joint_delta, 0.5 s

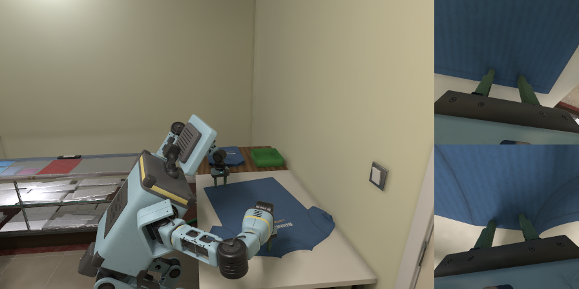R joints 140 61 -100 112 -83 89 -40, 491 -310 14, 0 1 -100, 100 0 0, 50. L joints -4 135 29 111 116 -61 -49, 495 313 14, 1 0 -100, -100 1 -1, 50. Torso joints 251. Base. Camera 27 -1194 875, 27 90 -34, 96 -29 -1

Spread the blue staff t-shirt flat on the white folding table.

R497498499498499499500490 L498500499502497503502490 B500500500
